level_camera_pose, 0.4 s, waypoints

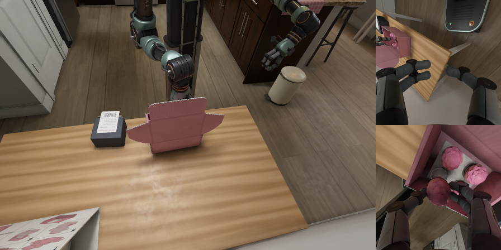R 8 604 505, 3 100 5, -67 6 -74, 39, tips 0 -29 145, 12 28 146, -12 28 147. L 405 530 730, -50 82 -28, 71 58 40, 26, tips 0 22 129, 12 -21 130, -12 -21 130. Base. Camera 1506, 5 81 59, 100 -6 0
R502651376503600505433506426039t500500500i500500500m500500500 L601633433450582472571558540026t500500500i500500500m500500500 B500500500

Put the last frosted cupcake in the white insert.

R502653376503600505433506426025t500510498i500492498m500493499 L601633432450582472571558540026t500501500
